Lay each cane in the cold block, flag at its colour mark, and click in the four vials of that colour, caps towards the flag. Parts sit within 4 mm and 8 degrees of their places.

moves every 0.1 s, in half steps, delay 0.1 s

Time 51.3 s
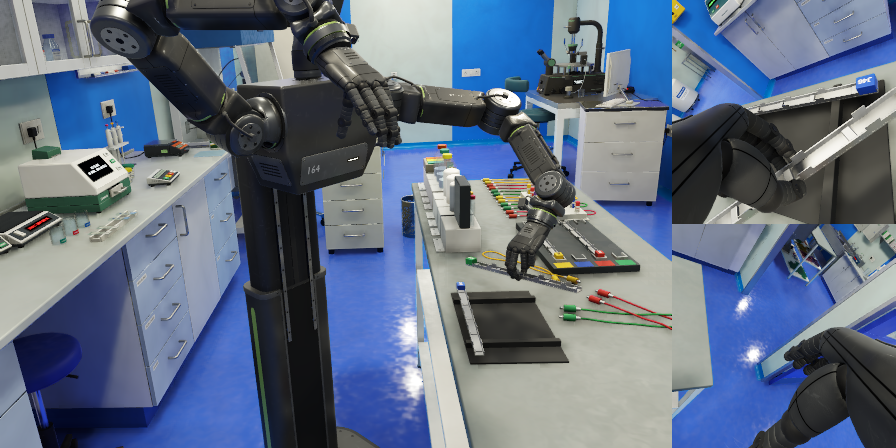C518 R511530443500600500568500426081t513490603i518589604m503590605r489590602l476588586e423486484 L598631547499600499576501565014t513476604i520450605m505449605r492466548l482466544e600550624

L560498564500446500500
L560498564500446500500
L560498564500444500500t500489497i500505499r500499499l500499499
L560498566502444500500
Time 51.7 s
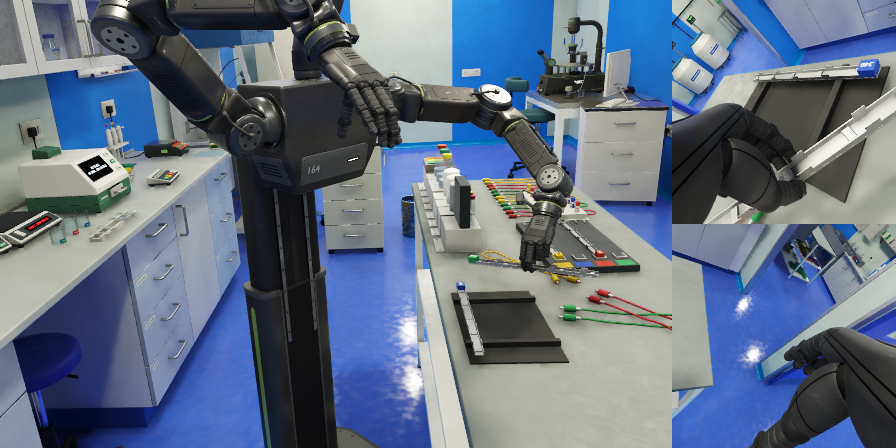C518 R511530443500600500568500426081t513490603i518589604m503590605r489590602l476588586e423486484 L608631557499600499554501584014t513476604i520450605m505449605r492466548l482466544e597549634

L560500566502446500500
L560500566500446500500
L560498566500446500500
L560498566500446500500t500491497r500499500
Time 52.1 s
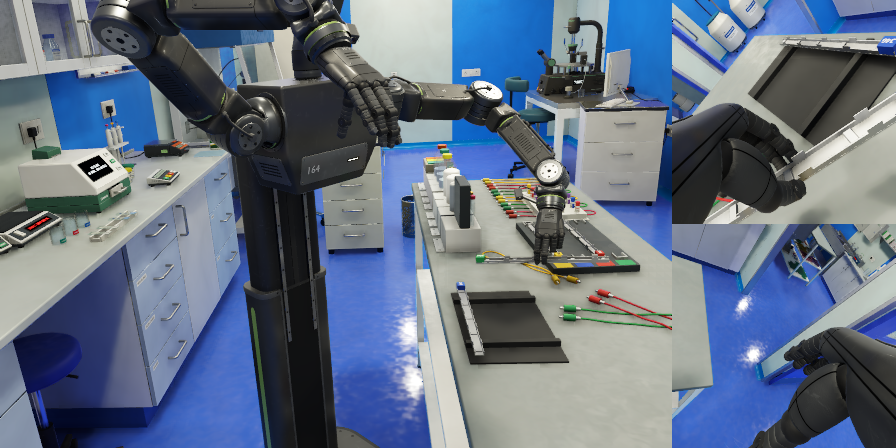C518 R511530443500600500568500426081t513490603i518589604m503590605r489590602l476588586e423486484 L617631567499600499528501596014t512476604i521450606m505449605r492465547l482465543e593547642

L560498566500446500500m500504498
L560498564500446500500i499504498
L560498564500446500500t501489497i499504498m500505498
L560498564500444500500i499505498
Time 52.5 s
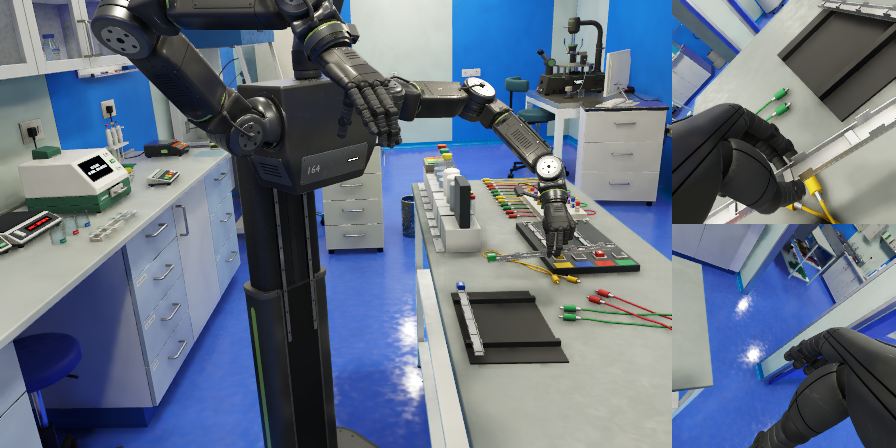C518 R511530443500600500568500426081t513490603i518589604m503590605r489590602l476588586e423486484 L626631576499600499503501600014t512476604i520450606m505449605r492464547l482465543e591546646

L560498564500444500500
L560498566500446500500
L558500566500446500500
L560500566502446498500
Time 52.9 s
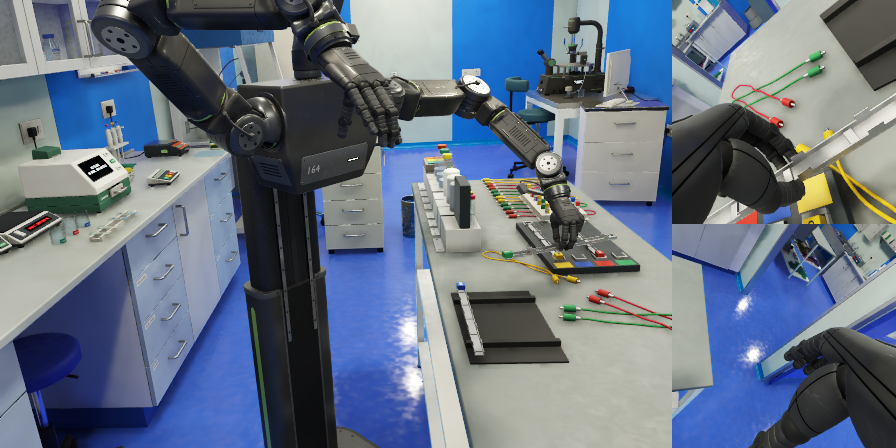C518 R511530443500600500568500426081t513490603i518589604m503590605r489590602l476588586e423486484 L636631587498600498471501596014t512476604i520450605m506449605r492464547l482465543e588544651

L558498564502446498500
L560498564502446500500
L560498564500446500500
L560498564500444500500
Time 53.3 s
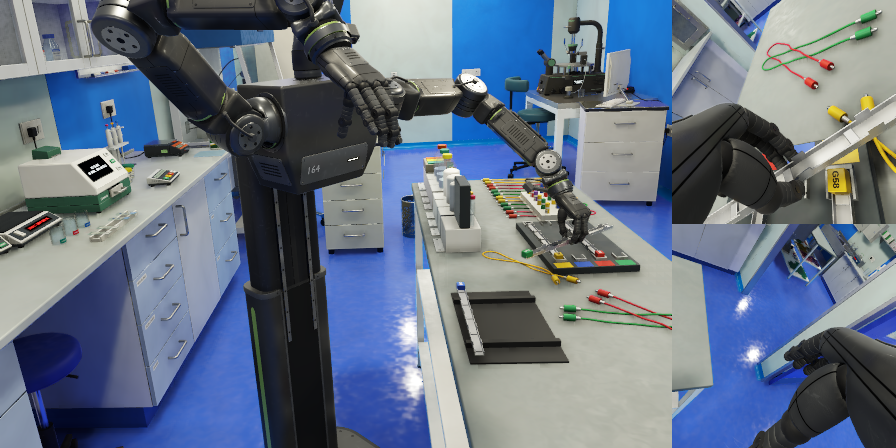C518 R511530443500600500568500426081t513490603i518589604m503590605r489590602l476588586e423486484 L644631595499600499448500585014t512476604i520450605m506449605r492464547l482465543e587543652

L558498564500444498500
L560498564500444498500
L560498566500446498500
L560498564500446500500t502489497
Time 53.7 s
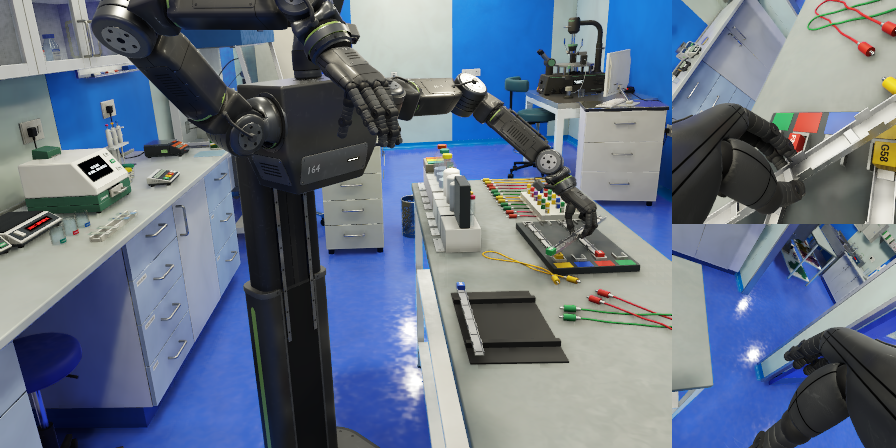C518 R511530443500600500568500426081t513490603i518589604m503590605r489590602l476588586e423486484 L655631606499600498423500564014t512476604i520450605m506449605r492464547l482465543e587543652

L560498566500446500500
L560498566500444500500
L560498566502444500500
L560500564502444500500
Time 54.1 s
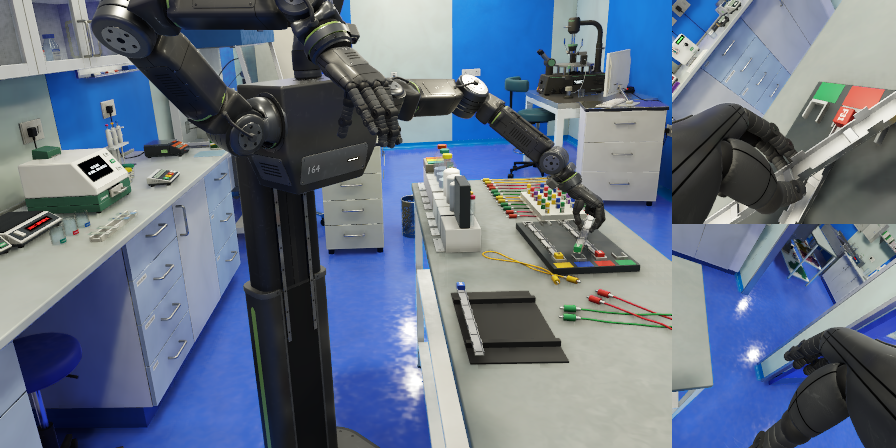C518 R511530443500600500568500426081t513490603i518589604m503590605r489590602l476588586e423486484 L664631616499600498408500539014t513476604i520450605m506449605r492464547l482465543e588545651

L560506562502446498500e526514464
L558518562500448498500
L548530550500458498500
L530542534500472498500
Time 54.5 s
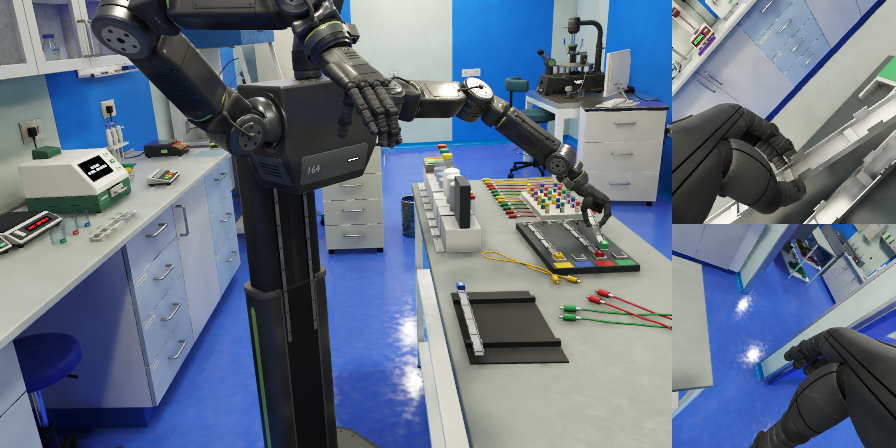C518 R511530443500600500568500426081t513490603i518589604m503590605r489590602l476588586e423486484 L673633625499600498401500512014t513476604i520450605m506449605r492464547l482465543e592547645

L514542518502484500500
hold
L500514502
hold
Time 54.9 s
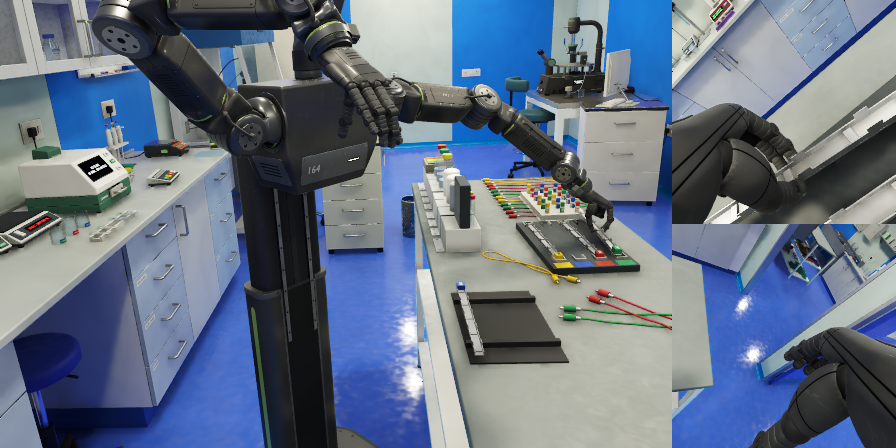C518 R511530443500600500568500426081t513490603i518589604m503590605r489590602l476588586e423486484 L677639629500600498400500503014t513476604i520450605m506449605r492464547l482465543e594551640

hold
hold
hold
hold
hold
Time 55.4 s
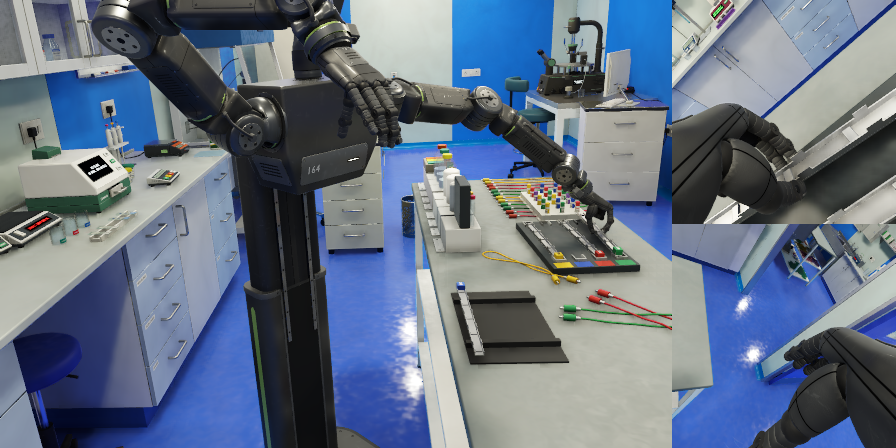C518 R511530443500600500568500426081t513490603i518589604m503590605r489590602l476588586e423486484 L677639628500600498400500503014t513476604i520450605m506449605r492464547l482465543e594551640

L496496498
hold
hold
hold
Lt503488497
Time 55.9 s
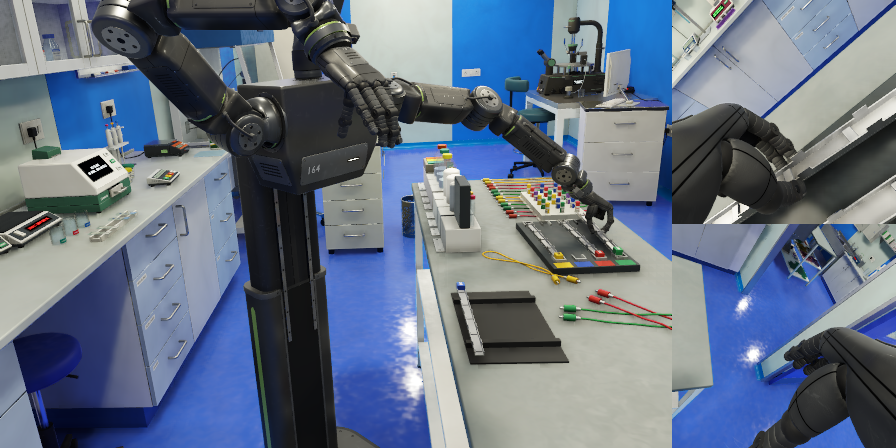C518 R511530443500600500568500426081t513490603i518589604m503590605r489590602l476588586e423486484 L677639628500600498400500503014t513476604i520450605m506449605r492464547l482465543e594551640

hold
hold
L496500502496496500500
L498504504494494500500
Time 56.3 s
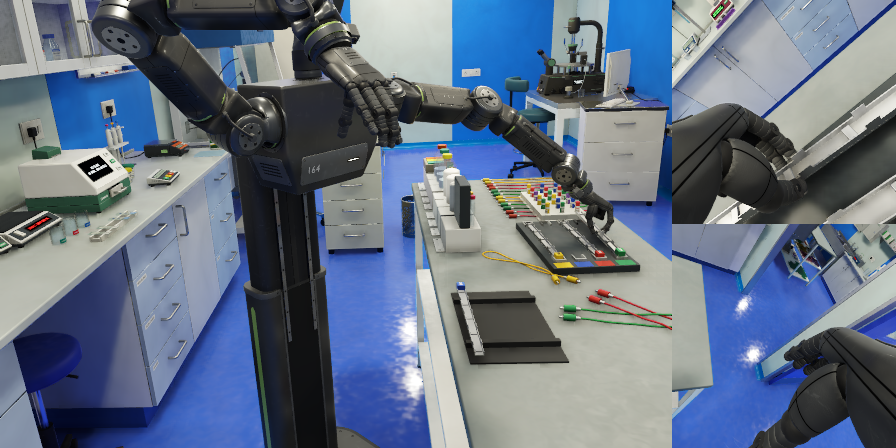C518 R511530443500600500568500426081t513490603i518589604m503590605r489590602l476588586e423486484 L676639628500600498400500502014t514475604i521449605m506449605r492464547l482465543e594551640

Lt500489497
L498502502496496498500
hold
hold
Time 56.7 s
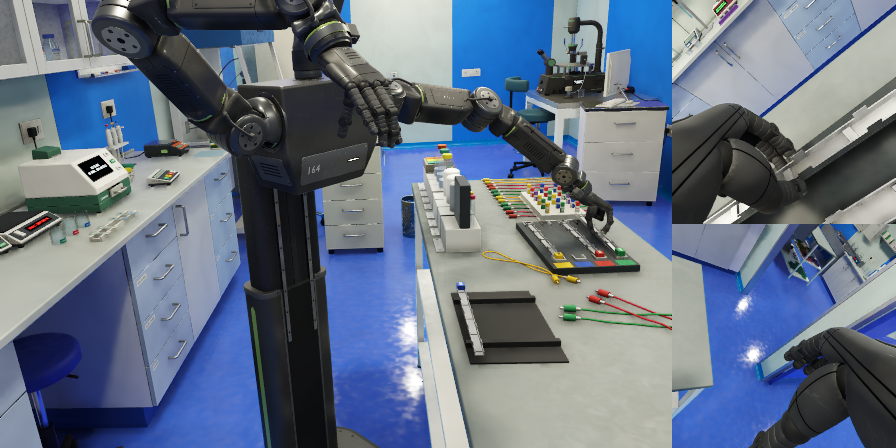C518 R511530443500600500568500426081t513490603i518589604m503590605r489590602l476588586e423486484 L677640629500600496400500500014t513475604i520449605m506449605r492464547l482465543e594552640

hold
hold
L496498502498500500500
L496498502496500500500
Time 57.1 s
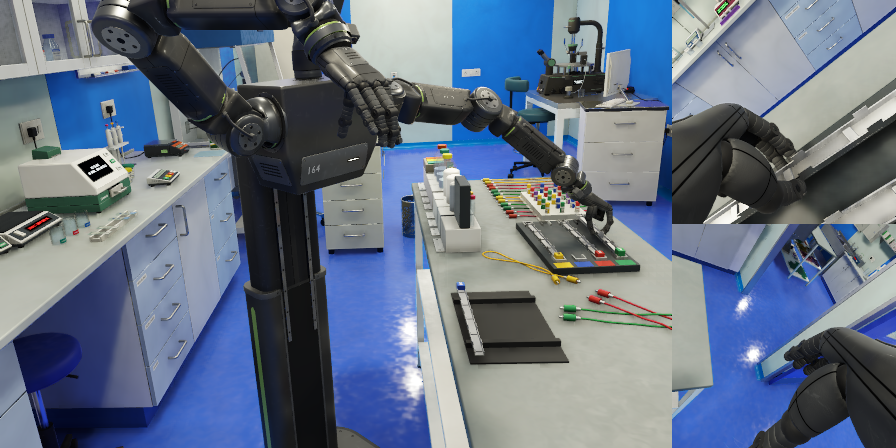C518 R511530443500600500568500426081t513490603i518589604m503590605r489590602l476588586e423486484 L677640629500600495400500500014t513475604i520449605m506449605r492464547l482465543e594552640

L496502502
L498504500
L498506496
L498504492
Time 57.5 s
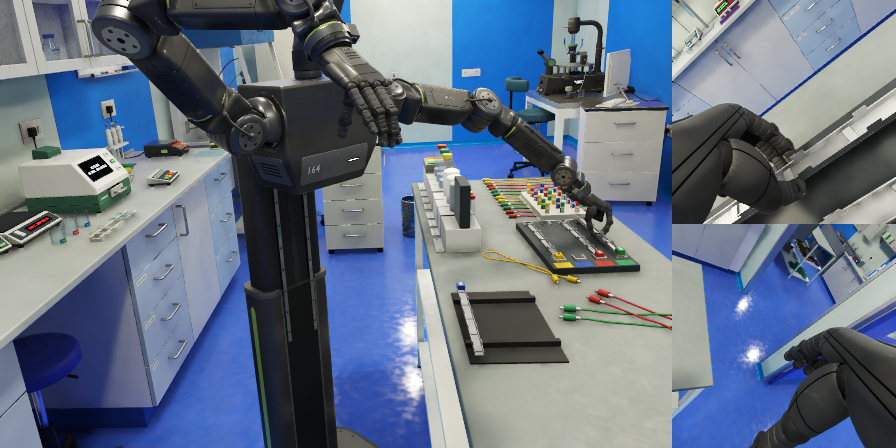C518 R511530443500600500568500426081t513490603i518589604m503590605r489590602l476588586e423486484 L677641629500600494400500500014t513475604i520449605m506449605r492464547l482465543e594553639

L496504494496500500500
L496504496494500500500
L496504500
hold
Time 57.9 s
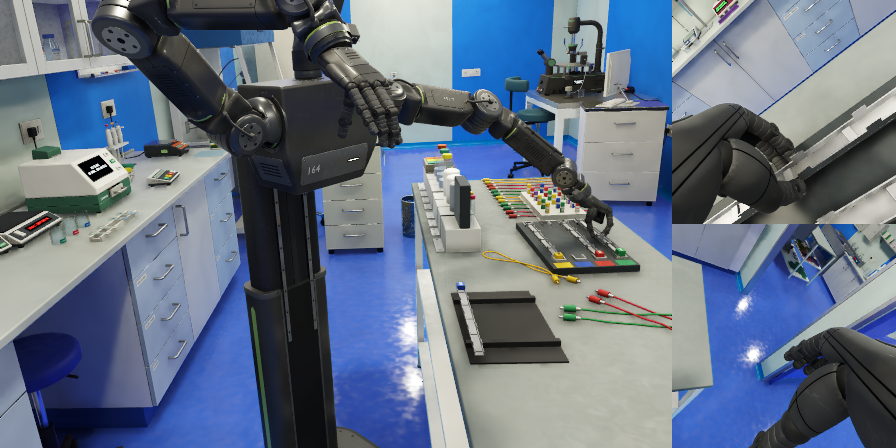C518 R511530443500600500568500426081t513490603i518589604m503590605r489590602l476588586e423486484 L676642628500600492400500500014t513475604i520449605m506449605r492464547l482465543e594554639

hold
hold
hold
hold
L498500502498502500500t501494499i499503499m500503499
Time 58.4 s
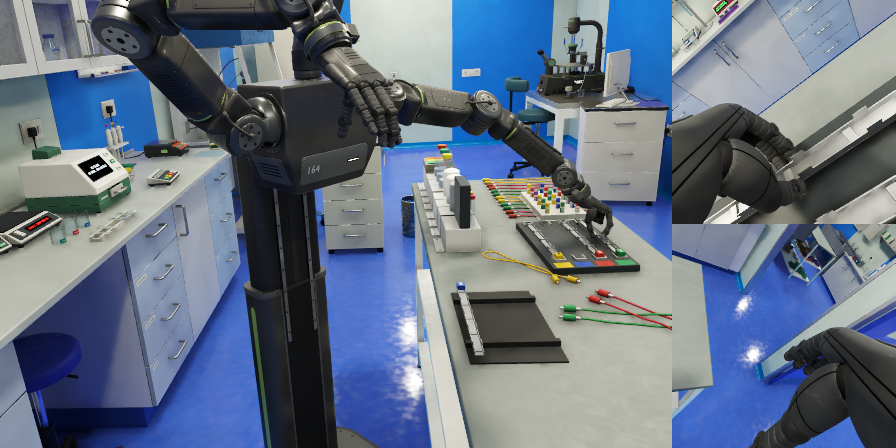C518 R511530443500600500568500426081t513490603i518589604m503590605r489590602l476588586e423486484 L676642628500600491400500500014t513475604i520449605m506449605r492464547l482465543e594554639

L498502504t500499500i500500501m500500501
Lt500501500i500499500m500499500
L498502502498500500500t500501500i500498500m500498500
L498502502t500501499i500497499m500496500
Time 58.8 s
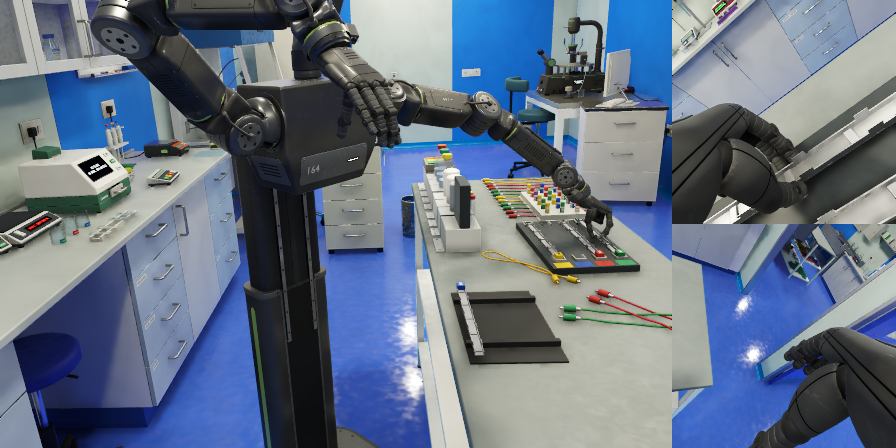C518 R511530443500600500568500426081t513490603i518589604m503590605r489590602l476588586e423486484 L676642628500600490400500500017t513478605i520449606m506449605r492464547l482465543e593555639

Lt500502500i500496500m500496501
Lt500508500i500490500m500487501r500501503l500501503
Lt500511500i500490500m500484501
Lt500511500m499483501r500502506l501502505
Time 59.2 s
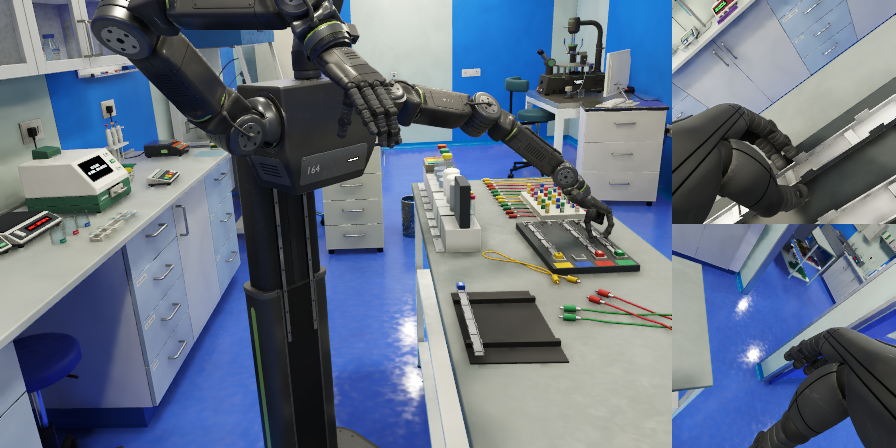C518 R511530443500600500568500426081t513490603i518589604m503590605r489590602l476588586e423486484 L677642628500599490400500500027t513482604i520441606m506444604r492465548l482466544e593555639

Lt500505500m499487501l500500503
Lt500498500r500500503
L496478500500504500500t500499500i500497500m500491500r500500502l500500501
L496442498500510500500t500499500r500500502l500500501
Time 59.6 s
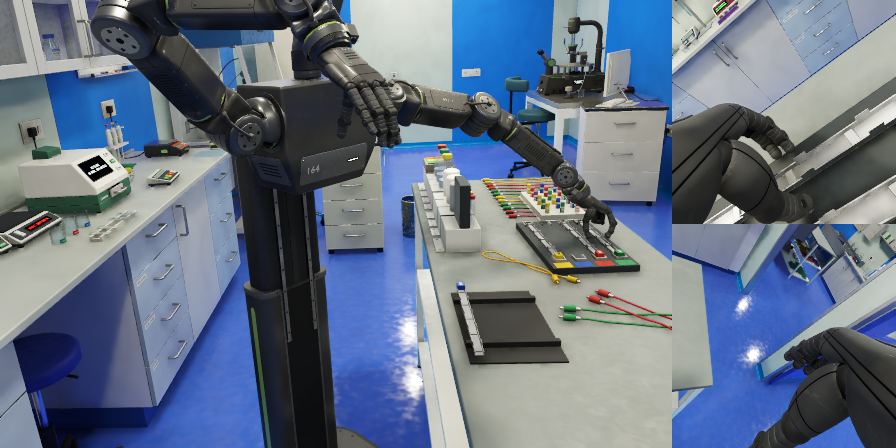C518 R511530443500600500568500426081t513490603i518589604m503590605r489590602l476588586e423486484 L676642628500599490400500500043t513488604i520436605m505429605r492466554l482466548e593555639

L490416492500520500500m500499500l501501502
L478408484500532498500m500506501
L462422470500544498500m500507501
L448442456500550496500
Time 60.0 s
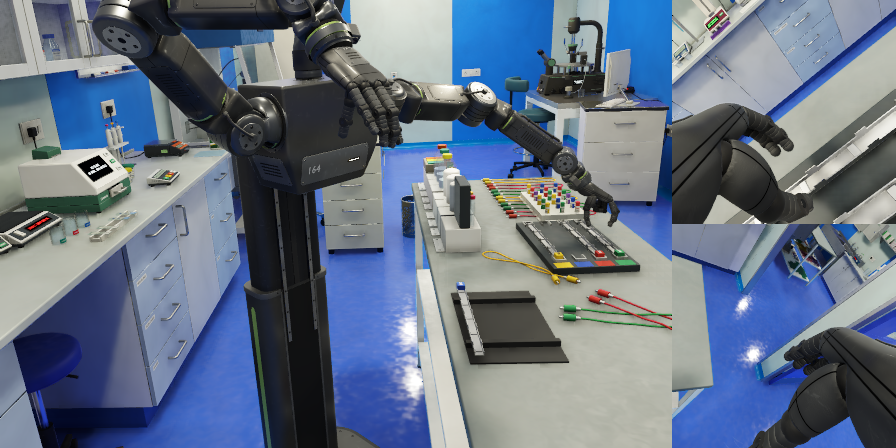C518 R511530443500600500568500426081t513490603i518589604m503590605r489590602l476588586e423486484 L675632627499600490401500511044t513488604i520434605m505430605r492466555l482467550e591549645

L438464444498554498500
L432480438498554498500
L428490436498556498500
L428494436498556498500
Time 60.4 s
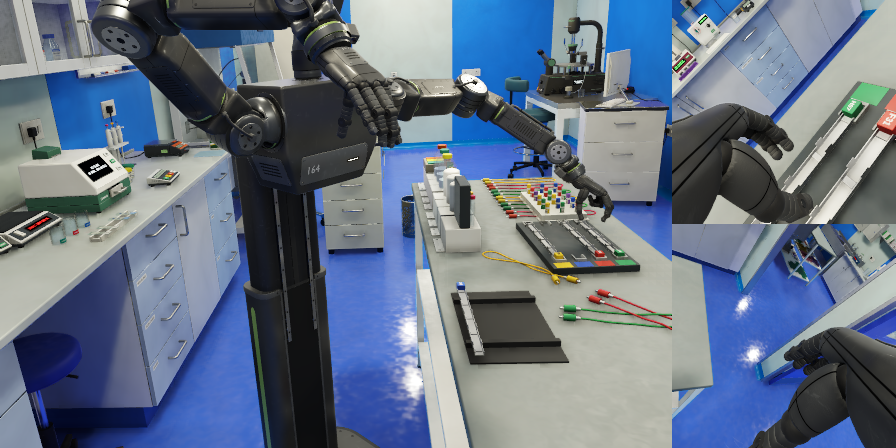C518 R511530443500600500568500426081t513490603i518589604m503590605r489590602l476588586e423486484 L665626618498600491409502541042t513488604i520434605m505433605r492466555l482467550e586543653

L426496436498556498500
L426496436498554498500
L426498434498554498500
L428498434500554498500
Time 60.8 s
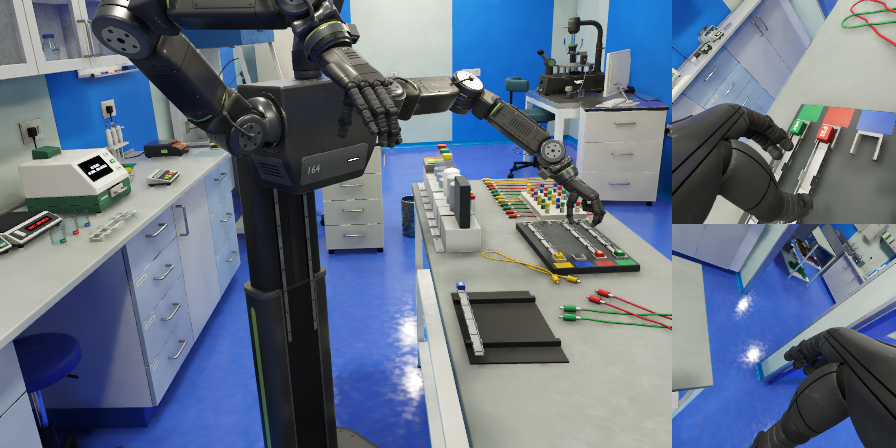C518 R511530443500600500568500426081t513490603i518589604m503590605r489590602l476588586e423486484 L655626608497600491424503565042t513488604i520434605m505433605r492466555l482467550e585541655

L428498436500554498500
L428498436500554498500
L428498436498554498500
L428498436498554498500
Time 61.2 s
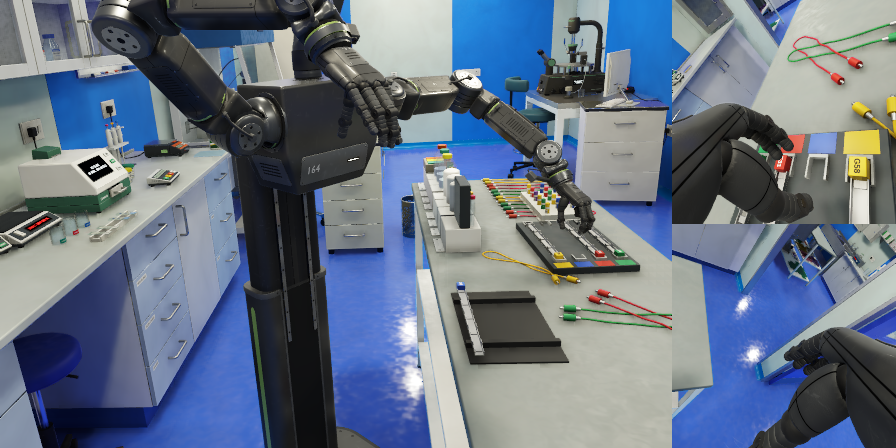C518 R511530443500600500568500426081t513490603i518589604m503590605r489590602l476588586e423486484 L644626598496600493445504584042t513488604i520434605m505433605r492466555l482467550e584541655

L428498436498554498500
L428498436498554498500
L428498438500554498500
L430498438500554498500
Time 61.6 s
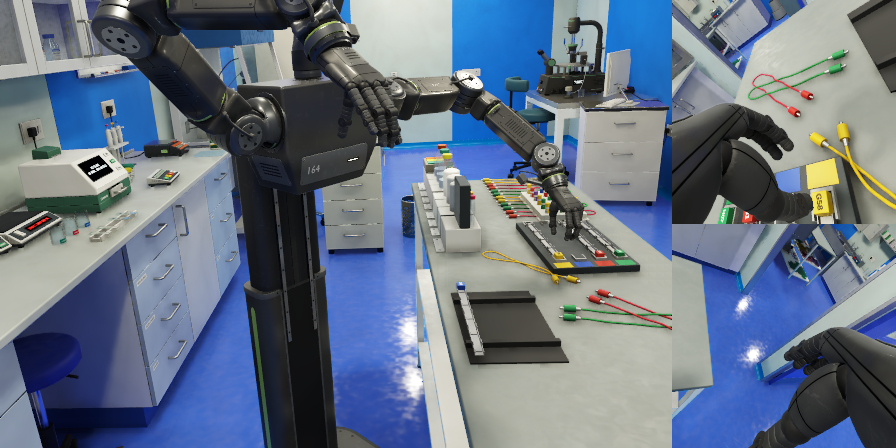C518 R511530443500600500568500426081t513490603i518589604m503590605r489590602l476588586e423486484 L634626589495600493471505596042t513488604i520434605m505433605r492466555l482467550e585542654

L430498436500554498500
L428498436498554498500
L428498438498554498500
L428498438498554498500
